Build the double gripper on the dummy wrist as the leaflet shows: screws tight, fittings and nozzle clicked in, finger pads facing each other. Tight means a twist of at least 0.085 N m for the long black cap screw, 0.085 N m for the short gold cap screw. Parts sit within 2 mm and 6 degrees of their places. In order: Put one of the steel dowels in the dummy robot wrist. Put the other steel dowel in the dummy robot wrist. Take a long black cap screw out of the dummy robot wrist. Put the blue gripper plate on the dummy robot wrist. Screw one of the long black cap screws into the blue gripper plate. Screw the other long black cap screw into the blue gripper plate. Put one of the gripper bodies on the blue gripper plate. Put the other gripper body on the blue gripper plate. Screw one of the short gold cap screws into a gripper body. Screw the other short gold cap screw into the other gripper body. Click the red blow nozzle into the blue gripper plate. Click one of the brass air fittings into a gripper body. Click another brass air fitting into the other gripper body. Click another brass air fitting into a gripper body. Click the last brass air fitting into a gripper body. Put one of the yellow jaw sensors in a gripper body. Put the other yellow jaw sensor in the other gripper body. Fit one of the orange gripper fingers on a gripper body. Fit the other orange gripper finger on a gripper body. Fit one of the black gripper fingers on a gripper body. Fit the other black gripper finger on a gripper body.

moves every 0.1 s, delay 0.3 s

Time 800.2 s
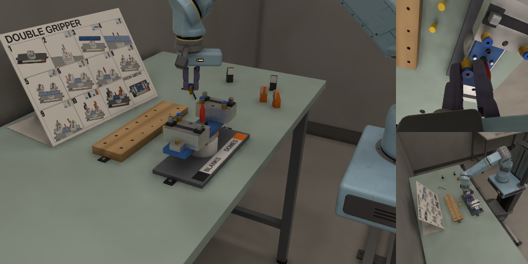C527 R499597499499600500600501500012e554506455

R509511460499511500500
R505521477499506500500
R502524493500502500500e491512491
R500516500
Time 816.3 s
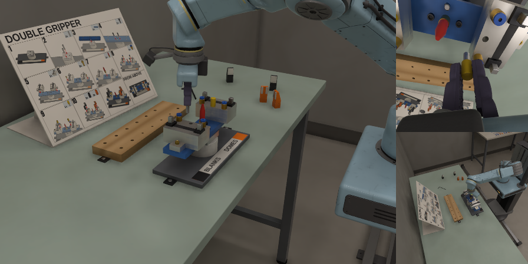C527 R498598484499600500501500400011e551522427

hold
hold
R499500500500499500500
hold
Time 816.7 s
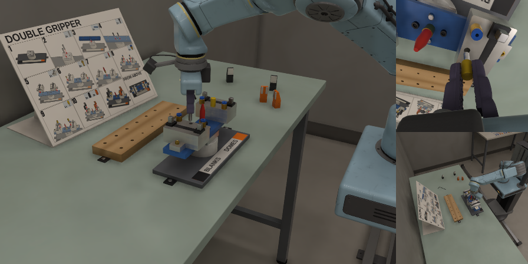C527 R499601480500600500503500400011e552523424

hold
R501502499
R501504499
R500506499
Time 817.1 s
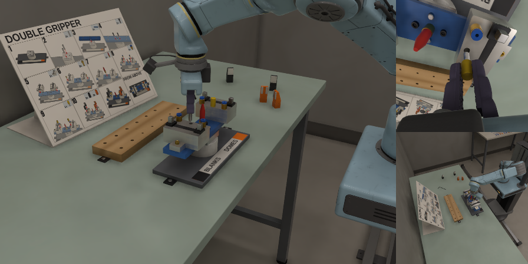C527 R499601480500600500504500400011e551523425

R500507500
R500505500
R500502500
hold
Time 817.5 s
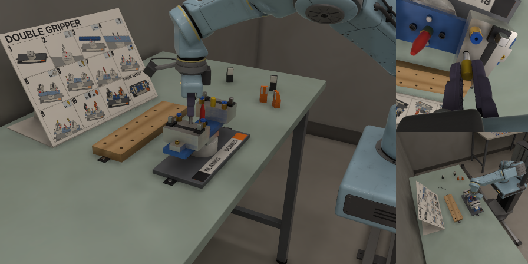C527 R499603480500600500504500400011e551524424

hold
R500504500
R500508500
R500510500
R500509500
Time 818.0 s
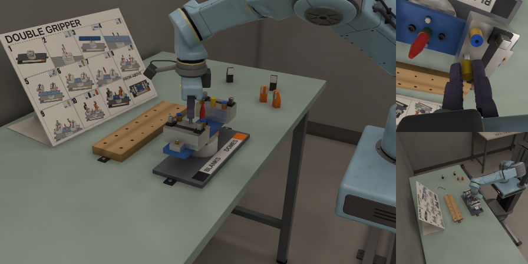C527 R499604480500600500504500400011e551525424

R500506500
hold
hold
R500502500500500500514
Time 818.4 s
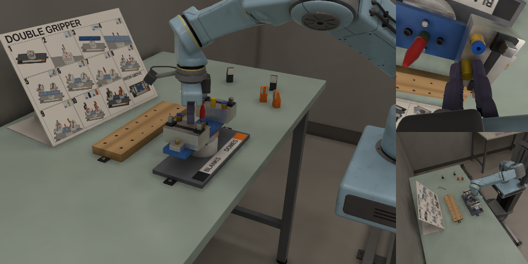C527 R499608480500600500504500400011e549526424

R500502500500500500507
hold
hold
hold
hold
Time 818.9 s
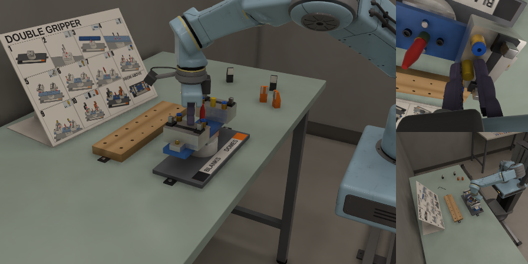C527 R499608480500600500504500400018e549527424

R500499500
R500496501
R500487501
R501477502
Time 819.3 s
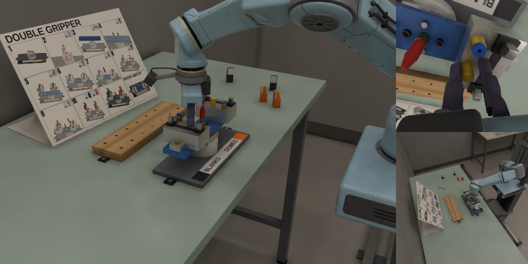C527 R499608480500600500504500400018e549527424

R506468508500499500500
R512466518500499500515
R522480532500498500500
R530498543500497500500
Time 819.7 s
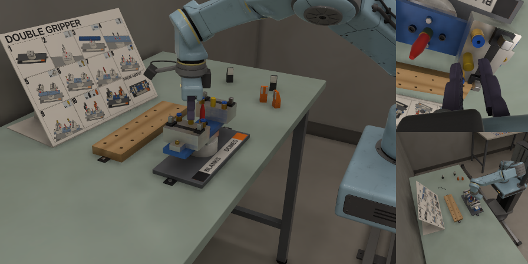C527 R499601481500600500504500400018e553521426

R533508548500496500500e494490528
R533511549500496500500e492493530
R533512548500497500500
R534511548500497499500
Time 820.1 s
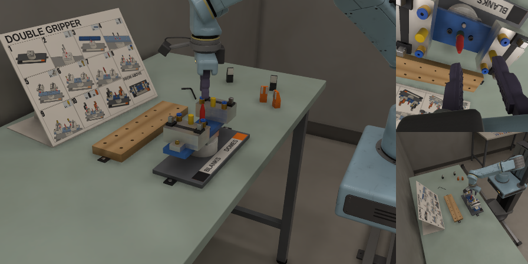C527 R510595496500600500508500400033e553513436

R534511548500496500500
R534511549500496500500
R534511549500497500500
R533511548500497500500
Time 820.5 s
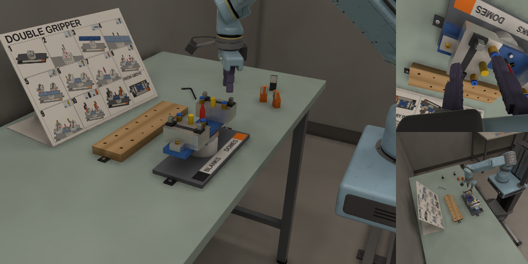C527 R523599515500600500513500401033e551511448

R533511548500496500500
R534512548501496500500
R534512549501497500500e499509548
R533511548500497500500
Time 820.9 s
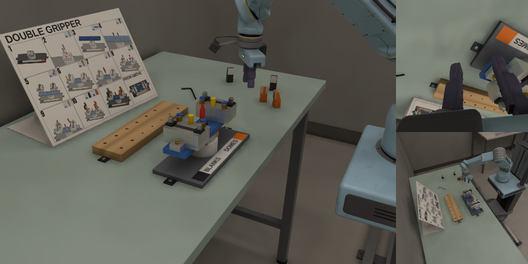C527 R538604536500600499518500402033e549510468

R532513545500497500500
R530515542500497500500
R520519528
R510521513500499500500
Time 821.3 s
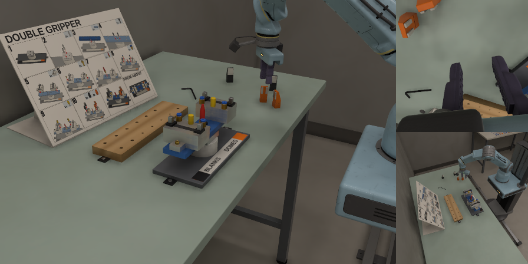C527 R554610560500600500524500403033e550514495

R503513504
R500504501
hold
hold
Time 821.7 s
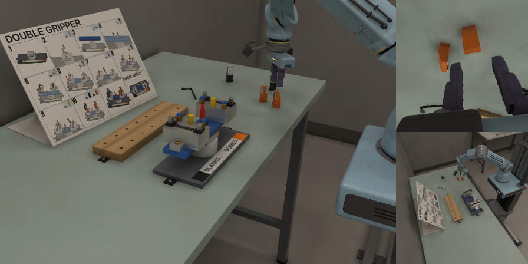C527 R562617570500600499527499404033e551518505

hold
R503506499
R505513499
R504517499
R502518499
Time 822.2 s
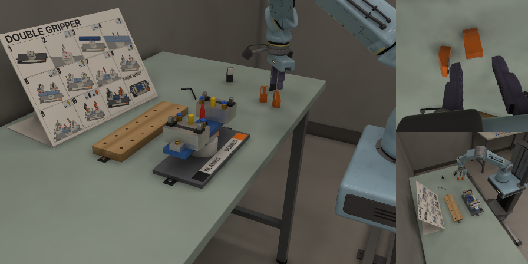C527 R562619570499600500527500404033e550519506

R501516499
R500514498
R500509499
R500503500
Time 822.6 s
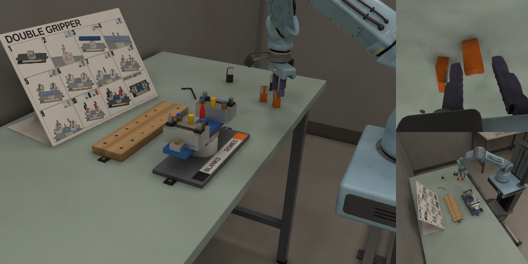C527 R563626570500600500527500404033e549523509

hold
R500500500500500500466
R500500500
hold
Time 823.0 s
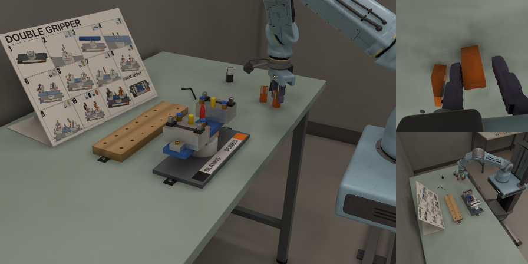C527 R563629569500600500527500404033e549525510

hold
hold
hold
hold
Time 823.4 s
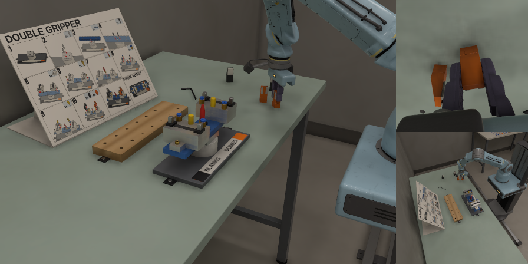C527 R563629569500600500527500404021e549525510

hold
R500489500
R498478497500501500500
R491473485500505500500
R482473472500510499500e493486460
R476475463500513499500e490488450
